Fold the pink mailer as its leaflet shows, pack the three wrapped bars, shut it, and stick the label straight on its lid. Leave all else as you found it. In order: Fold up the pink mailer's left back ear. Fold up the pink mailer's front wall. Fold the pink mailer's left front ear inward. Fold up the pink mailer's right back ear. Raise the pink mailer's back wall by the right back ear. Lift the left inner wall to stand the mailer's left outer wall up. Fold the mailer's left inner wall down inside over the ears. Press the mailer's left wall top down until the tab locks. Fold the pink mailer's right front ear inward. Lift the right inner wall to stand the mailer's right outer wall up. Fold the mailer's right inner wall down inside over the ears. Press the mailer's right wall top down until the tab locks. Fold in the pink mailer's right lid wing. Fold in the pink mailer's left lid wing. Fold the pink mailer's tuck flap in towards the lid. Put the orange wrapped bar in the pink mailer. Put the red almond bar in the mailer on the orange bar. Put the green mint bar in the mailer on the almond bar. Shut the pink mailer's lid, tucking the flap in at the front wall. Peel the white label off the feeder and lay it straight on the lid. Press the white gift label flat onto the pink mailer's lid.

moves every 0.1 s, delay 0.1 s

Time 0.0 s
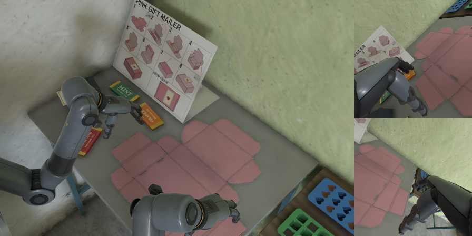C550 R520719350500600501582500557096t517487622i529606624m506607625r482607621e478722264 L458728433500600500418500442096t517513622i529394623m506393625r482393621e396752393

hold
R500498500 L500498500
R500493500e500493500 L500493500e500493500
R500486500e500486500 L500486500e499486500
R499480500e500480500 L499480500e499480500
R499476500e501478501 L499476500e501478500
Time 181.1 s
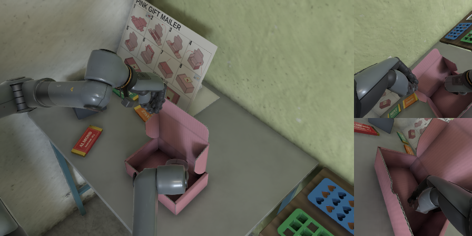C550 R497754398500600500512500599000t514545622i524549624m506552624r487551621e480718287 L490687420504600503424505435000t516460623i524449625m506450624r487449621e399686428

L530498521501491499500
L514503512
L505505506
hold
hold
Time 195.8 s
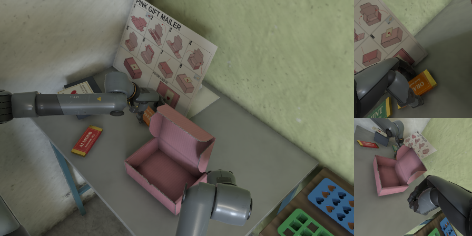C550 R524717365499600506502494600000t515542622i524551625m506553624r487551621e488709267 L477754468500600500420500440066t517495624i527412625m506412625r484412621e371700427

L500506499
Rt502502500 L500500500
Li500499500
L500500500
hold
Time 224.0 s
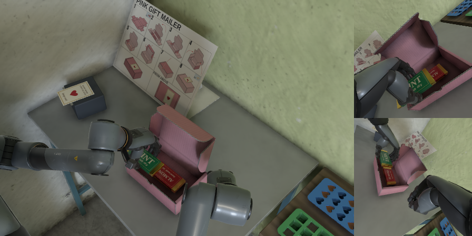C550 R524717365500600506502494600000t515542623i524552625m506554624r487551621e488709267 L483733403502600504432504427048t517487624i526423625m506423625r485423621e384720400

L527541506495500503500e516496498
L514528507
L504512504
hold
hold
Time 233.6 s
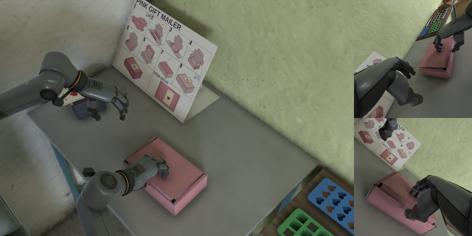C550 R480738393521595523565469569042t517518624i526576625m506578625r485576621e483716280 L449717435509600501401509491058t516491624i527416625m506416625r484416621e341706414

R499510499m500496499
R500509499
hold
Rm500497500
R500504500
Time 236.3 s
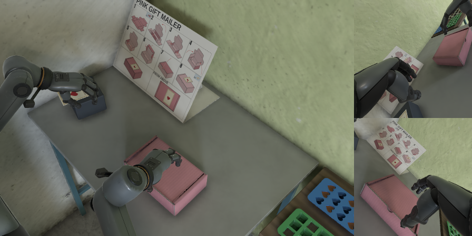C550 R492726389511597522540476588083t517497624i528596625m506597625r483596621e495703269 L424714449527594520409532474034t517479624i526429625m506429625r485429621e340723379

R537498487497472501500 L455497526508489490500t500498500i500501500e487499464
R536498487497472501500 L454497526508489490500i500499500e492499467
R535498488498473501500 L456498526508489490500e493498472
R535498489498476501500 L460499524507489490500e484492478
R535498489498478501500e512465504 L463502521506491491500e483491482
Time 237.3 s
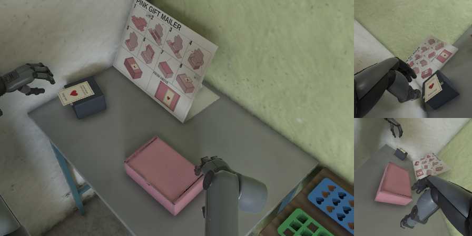C550 R523724378493598516462483591083t517497624i528596625m506597625r483596621e511670265 L391719470541577549432562461031t517477624i526429625m506429625r485429621e327717357

R500501499500500500500
hold
hold
R500500500
hold
L500499499
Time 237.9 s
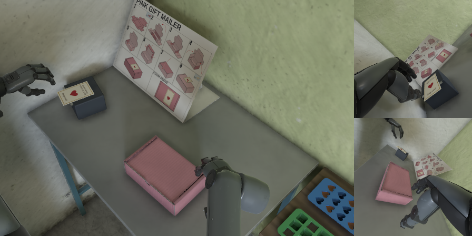C550 R523724378493598516462482591083t517497624i528596625m506597625r483596621e511670265 L391720470542577548432562461031t517477624i526429625m506429625r485429621e327717357

hold
hold
hold
L500511499502500497500
L501522498504500493500e495496489
L500530498505500491500e491493489
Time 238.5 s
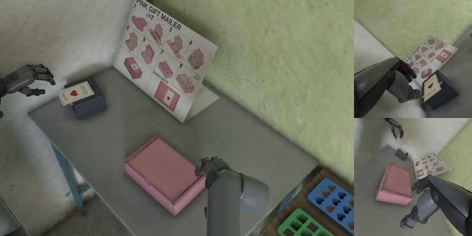C550 R523724378493598516462483591083t517497624i528596625m506597625r483596621e511670265 L391723469544575549434564462031t517477624i526429625m506429625r485429621e327717354

L501533499506500490500e494494494
L510530504505499491500e501501503
L518522510503499494500e510509510
L520512511502500497500e512510513
L516505508e507505511
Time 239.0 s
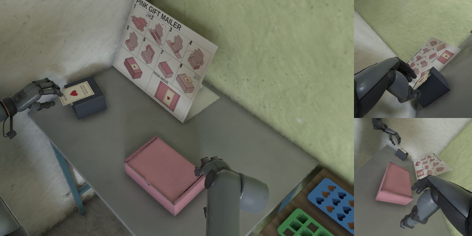C550 R522724378493598516462483591083t517497624i528596625m506597625r483596621e511670265 L395736471553564556444576467031t517477624i526429625m506429625r485429621e327717355

L508501504
hold
hold
hold
Lt500496500i500503500m500503500r500503500
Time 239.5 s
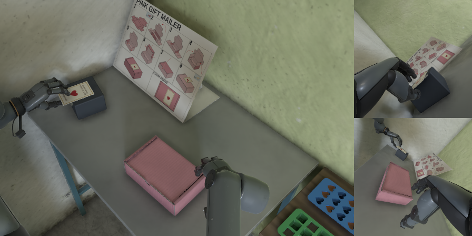C550 R523724378493598516462483591083t517497624i528596625m506597625r483596621e511670265 L399737473554563556444577468031t517477624i526429625m506429625r485429621e329719358

Lt500494500i500505500m500505500r500505500
Lm500505500r500505500
Lt500495500i500505500m500506500r500505500
Lt500495500i500505500m500506500r500505500
Lt500495500i500505500m500506500r500505500
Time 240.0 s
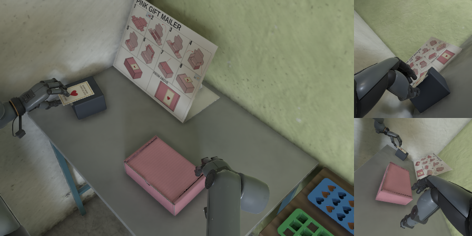C550 R523724378493598516462483591083t517497624i528596625m506597625r483596621e511670265 L399737473554563556444577468019t517471624i525435625m506436625r486435621e329719358

Lt500495500i500505500m500506500r500505500
Lt500495500i500505500m500506500r500505500
Lt500495500i499505500m500506500r500505500
Lt500495500i499506500m500506500r500505500
Lt500494500i499506500r500505500
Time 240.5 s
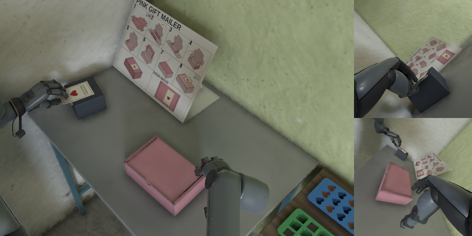C550 R523724378493598516462483591083t517497624i528596625m506597625r483596621e511670265 L399737473554563556444577468003t517464624i524443625m506445625r487443621e329719358

Lt500498499i500503499m500502499r501506500
Lt501494497m500502498r501506500
Lt501491496i500504497m500503497
Lt501489497i500506498m500504498
Lr500503499
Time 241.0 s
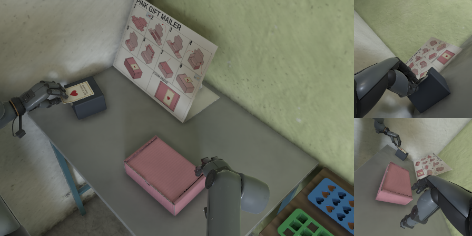C550 R523724378493598516462483591083t517497624i528596625m506597625r483596621e511670265 L399737474554563556444577468000t517461623i524445624m506446625r487450622e329719358

Lt501491497m500505498
hold
hold
L501489501
L503477502
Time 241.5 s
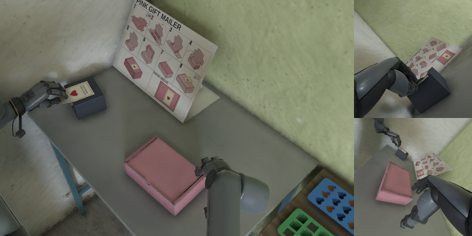C550 R523724378493598516462483591083t517497624i528596625m506597625r483596621e511670265 L400737474554563556444577468000t517461623i524445625m506446625r487450622e329719358

L504466503
L506460504
L509457505
L510459505e510507511
L508468504
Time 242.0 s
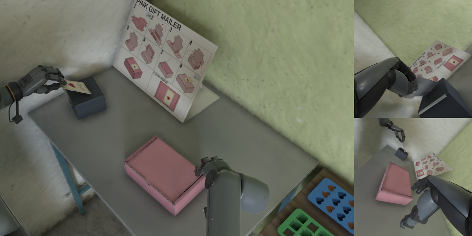C550 R523724378493598516462483591083t517497624i528596625m506597625r483596621e511670265 L403717476554563556444576468000t517459623i524446625m506448624r487452621e327718364

L505479503
L502489502
hold
hold
hold
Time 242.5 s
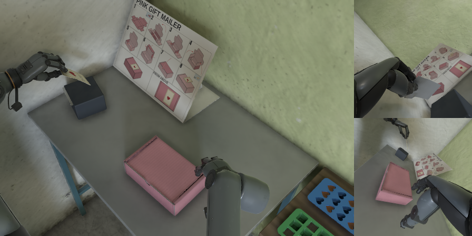C550 R523724378493598516462483591083t517497624i528596625m506597625r483596621e511670265 L405709477554563556444577468000t517459623i524446625m506448624r487452621e329719366

Le490494502
Le474483508
Le464475513
L499501500e466473514
Le473475513
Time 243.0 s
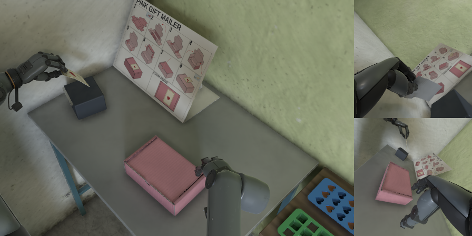C550 R523724378493598516462482591083t517497624i528596625m506597625r483596621e511670265 L405709477554563556444577468000t517459623i524446625m506448624r487452621e320713369

L500500500e479478511
Le485482510
Le489487508
Le492490506
Le495493505
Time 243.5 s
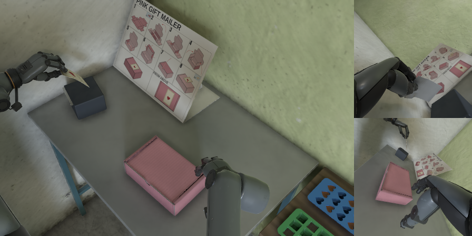C550 R523724378493598516462483591083t517497624i528596625m506597625r483596621e511670265 L405709477554563556444577468000t517459623i524446625m506448624r487452621e308701375

Le497495504
Lt501494498i500505497m500502499e498497503
hold
Le500498502
hold
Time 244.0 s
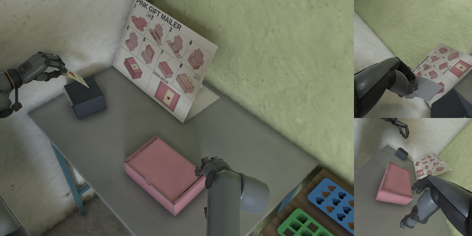C550 R523724378493598516462483591083t517497624i528596625m506597625r483596621e511670265 L405709477554563556444577468000t517459623i524446624m506447624r487452621e307699376

hold
hold
hold
Le504505501
L506500495500499500500
L516500485500498499500e512516493
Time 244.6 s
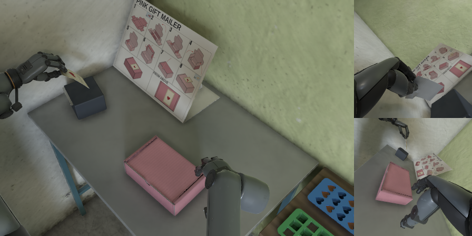C550 R523724378493598516462483591083t517497624i528596625m506597625r483596621e511670265 L405709477554563556444577468000t517459623i524446624m506447624r487452621e307699376

L527501475501497499500e516520489
L540504464501497499500e522525484
L548506456501497499500e529530479
L546502459501497499500e532529477
L542501462501497499500e532524477
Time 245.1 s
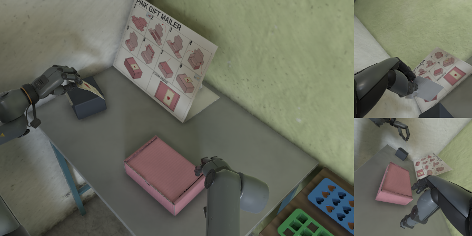C550 R523724378493598516462483591083t517497624i528596625m506597625r483596621e511670265 L424711460551561560448578465000t517459623i524446624m506447624r487452621e320714367

L541501462501497499500
L540502463501497499500
L540502463501497499500e537515473
L541502463501497499500e529510483
L541503463500497499500e521508496
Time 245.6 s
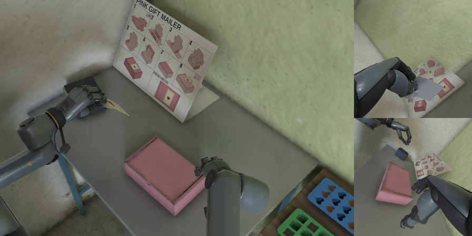C550 R523724378493598516462483591083t517497624i528596625m506597625r483596621e511670265 L446711440548559565452580463000t517459623i524446624m506447624r487452621e340723353

L540502464500497499500e516507510
L540502464501497499500e515508523
L540502463501497499500e519509530
L540503463501497499500e525509532
L541503463501497499500i500505499m500504498e533507532
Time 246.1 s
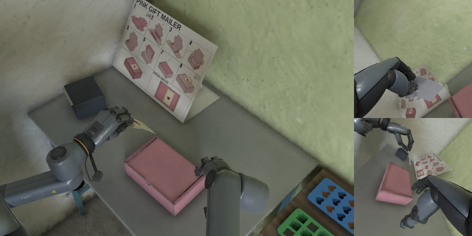C550 R523724378493598516462483591083t517497624i528596625m506597625r483596621e511670265 L468713421545557569457581461000t517459623i524446624m506447624r487452621e350727364

L541502464501497499500e540505530
L540502464501497499500e545502526
L540502463501497499500e550499522
L534502468500497499500e546496518
L525501477500498500500e534496509
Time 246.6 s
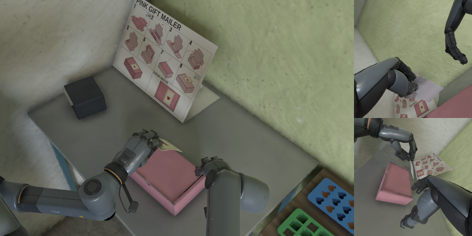C550 R523724378493598516462483591083t517497624i528596625m506597625r483596621e511670265 L489714402542554573461583460000t517460623i524446624m506448624r487453621e374728378

L514500487500499500500e519497501
L505499494
L500500499
hold
hold
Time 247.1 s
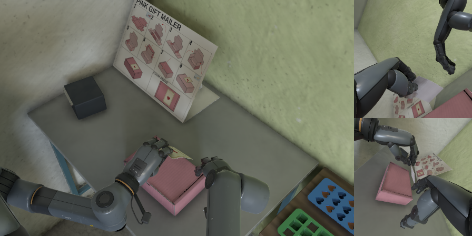C550 R523724378493598516462483591083t517497624i528596625m506597625r483596621e511670265 L493714398541554573462583460000t517460623i524446624m506448624r487453621e379727378

L500500500
L500501500
L500506500
L500512500
L497517498
L493519494
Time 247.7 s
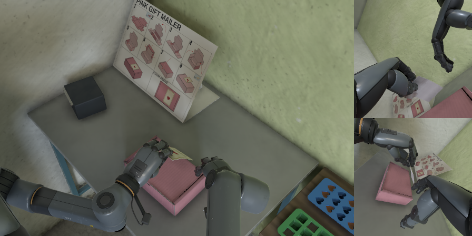C550 R523724378493598516462483591083t517497624i528596625m506597625r483596621e511670265 L493717398541554573462583460000t517460623i524446624m506448624r487453621e378727378

L491520491
L490519490
L491519491
L493519493
L495516495
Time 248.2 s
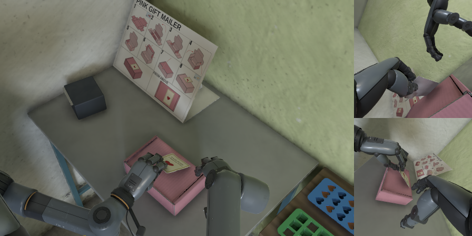C550 R523724378493598516462483591083t517497624i528596625m506597625r483596621e511670265 L488728394541554573462583460000t517460623i524446624m506448624r487453621e374728377

L497511497
L499505499
hold
L500500500
hold
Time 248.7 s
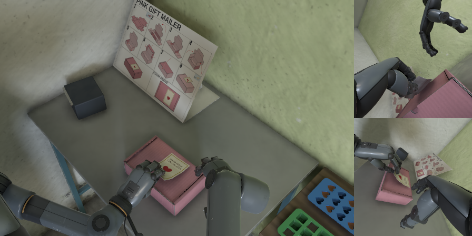C550 R523724378493598516462483591083t517497624i528596625m506597625r483596621e511670265 L487732393541554573462583460000t517460623i524446624m506448624r487453621e373728377

hold
L500501500501500501500
L501501499502501503500
L503502498504501504500
L503502498504501504500
L502502499503501503500
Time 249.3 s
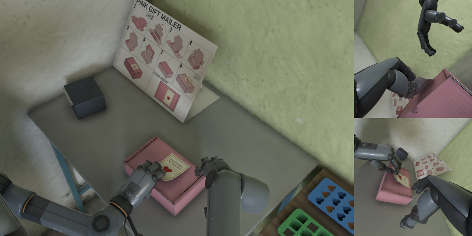C550 R523724378493598516462483591083t517497624i528596625m506597625r483596621e511670265 L488733392539553575458583463000t517460623i524446624m506448624r487453621e374728377

L502501499502501502500
hold
hold
hold
R494502512498496497500
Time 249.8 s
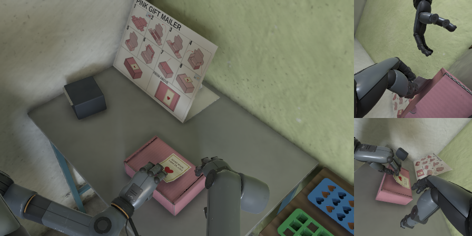C550 R523724378493598516462483591083t517497624i528596625m506597625r483596621e511670265 L489733392539552576455583466000t517460623i524446624m506448624r487453621e374728377

R487504524496493493500
R481505535494490490500
R478507540493489489500
R477513540493489489500
R480518534494490490500
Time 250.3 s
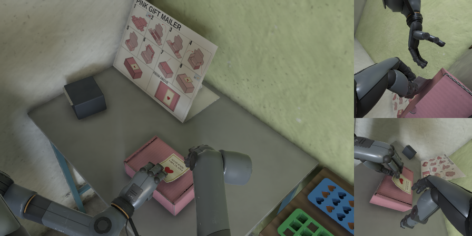C550 R515727393506600507447498585083t517497624i528596625m506597625r483596621e514675285 L489733392539552576455583466000t517460623i524446624m506448624r487453621e374728377

R488521520497494494500
R496520507
R500513500
hold
hold
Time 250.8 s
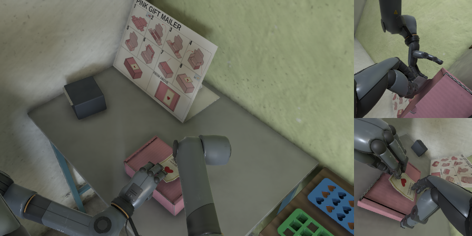C550 R510736400513599503441505580083t517497624i528596625m506597625r483596621e513678293 L489733392539552576455583466000t517460623i524446624m506448624r487453621e374728377

hold
hold
hold
R500499499
hold
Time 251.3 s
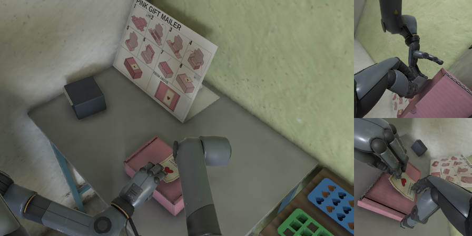C550 R511736400513599503441505580083t517497624i528596625m506597625r483596621e513678292 L489733392539552576455583466000t517460623i524446624m506448624r487453621e374728377

hold
hold
R500501500
R500504500
R500507500
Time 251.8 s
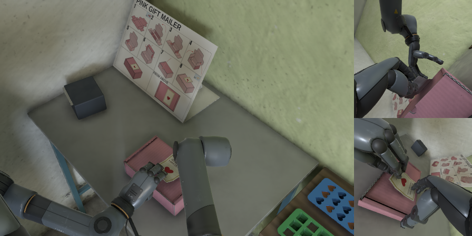C550 R511737400513599503441505580083t517497624i528596625m506597625r483596621e513678292 L489733392539552576455583466000t517460623i524446624m506448624r487453621e374728377

R500508500
R500509500
R500510499
hold
R501509499
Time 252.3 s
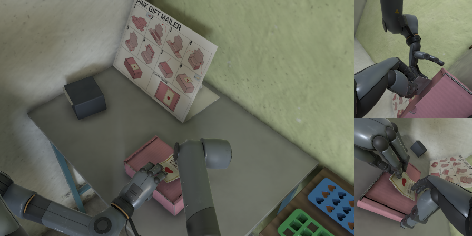C550 R510737400511599505441502580083t517497624i528596625m506597625r483596621e513679292 L489733392539552576455583466000t517460623i524446624m506448624r487453621e374728377

hold
hold
R500510500i500501500 Lt501497499i500503499m500502499
Ri500502499 Lt499500500i500501500m500501500
Lt500501500i500499500m500499500r500499500
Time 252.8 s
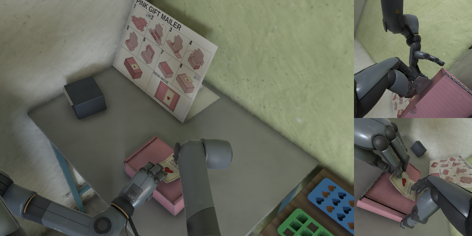C550 R510737400511599506440502580083t517497624i528595625m506597625r483596621e513679292 L489733392539552576455583466000t517460623i524446624m506448624r487453621e374728377

R501511499 Lt500502500i500498500m500498500r500498500
Lt500502500i500497500m500497500r500497500
Lt500503500i500496500m500496500r500496500
Lt500507500i501493500m500492500r499493500
Lt500508500r499489500
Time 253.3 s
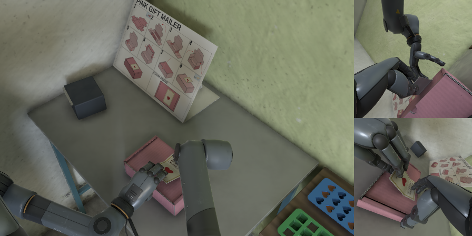C550 R511737400511599506440502580083t517497624i528596624m506597625r483596621e513679292 L489733392539552576455583466007t517465623i525442624m506443624r487448620e374728377

Ri500502501 Lt500508500m500494500r499492500
R500511500 Lr499492500
Lt499503500
hold
hold
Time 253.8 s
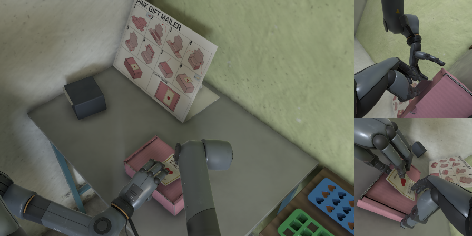C550 R511737400511599506440501580083t517497624i528596625m506597625r483596621e512679292 L489733391539552576455583466019t517473624i525438624m506437624r486437620e374728377

L499501500t499500500
L498501500t499499500
Ri500503499 L498500499
L498500499t498498499
R500511500 L497500498
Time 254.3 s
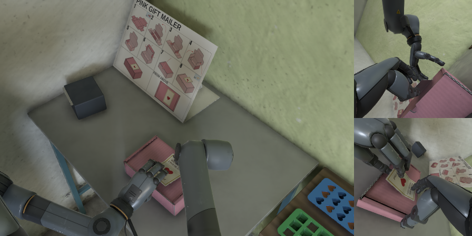C550 R510737400510599506440501580083t517497624i528596625m506597625r483596621e513679292 L488733391539552576455583466018t518472624i525438624m506437624r486437620e374728377

L497500498t498498499
L497499497
L497499496t498498500
L497499496
L497500497t500498500
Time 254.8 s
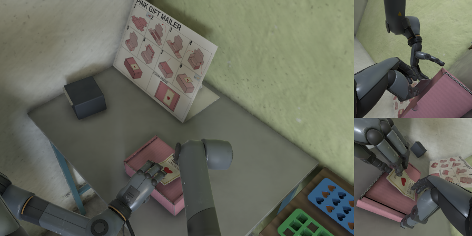C550 R510737400511599506440501580084t517497624i528597625m506597625r483596621e513680292 L487733389539552576455583466016t515470623i525438624m506437624r486437620e373728376

L498502500t501499500
L499502500t502500500
L499501500
L499501499
Ri500501500 L499501500
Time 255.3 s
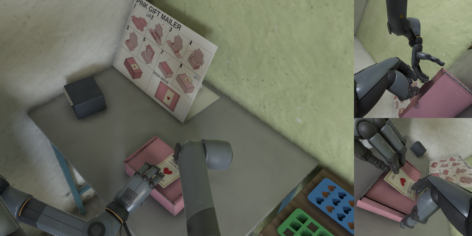C550 R510737400511599506440502580084t517497624i528597625m506597625r483596621e512680292 L485733388539552576455583466016t517469623i525438624m506437624r486437620e372728376

hold
hold
hold
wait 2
Ri500501500 L502502503
Ri500501500
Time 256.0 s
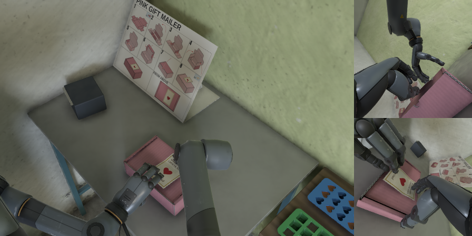C550 R510737400511599506440502580084t517497624i528597625m506597625r483596621e512680292 L485733388539552576455583466016t517470623i525438624m506437624r486437620e372728376

Ri500499500 L502501503
hold
L501501502
R501511499 L500501501
L496500496
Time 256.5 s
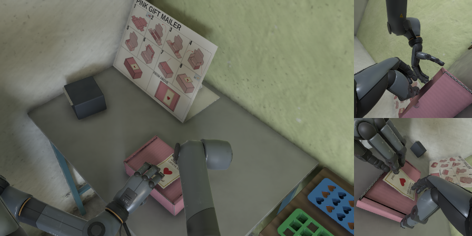C550 R510737400511599506440502580084t517497624i528597624m506597625r483596621e512680292 L485733388539552576455583466016t517470623i525438624m506437624r486437620e372728376

L490499491
L479491495
Ri500499501 L469482505
L464476516
R500511500 L465475522
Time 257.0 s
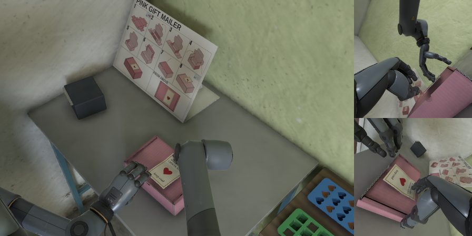C550 R510737400511599506441501580084t517497624i528597625m506597625r483596621e512680292 L472726388539552576455583466016t517470623i525438624m506437624r486437620e360728378

L473479521
L483485516
R501512499 L492493509
L498498504
hold
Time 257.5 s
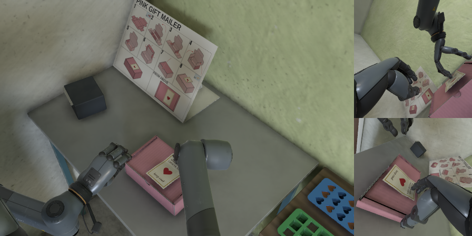C550 R510737400511599506441501580083t517497624i528596625m506597625r483596621e512680292 L463719394539552576455583466016t517470623i525437624m506437624r486437620e350726381

Ri500499500
hold
R501507498495500497500
R501500497493500496500
R499494497493500497500
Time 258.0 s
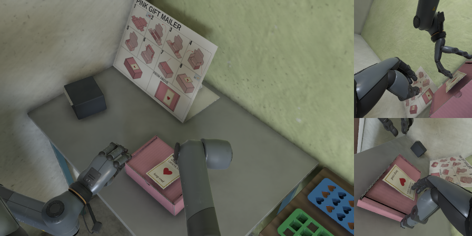C550 R510737400512599503440505580084t517497624i528598624m506597625r483596621e513679292 L464719395539552576455583466016t517470623i525437624m506437624r486437620e350726381

R496490496494501500500
R488491487495501503500
R479496477495500505500
R480504479496500504500i500501500
R489511488
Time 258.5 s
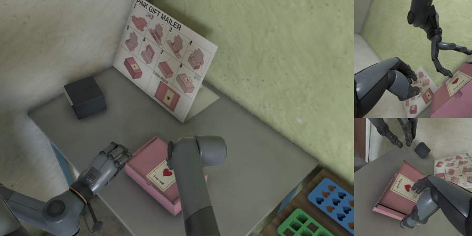C550 R503734392507600494441509580083t517497624i528596625m506597625r483596621e513677288 L464719395539552576455583466016t517470623i525437624m506437624r486437620e350726381

R496514495499500501500
R500513499
R500507499
R501501498
R499495498
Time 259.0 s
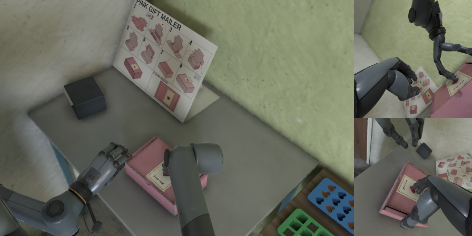C550 R502737391506600495441508580083t517497624i528597625m506597624r483596621e513678287 L463719395539552576455583466016t517470623i525437624m506437624r486437620e350726381

R496490497
R489489490
R482494482
R485504483e500496485
R492512491
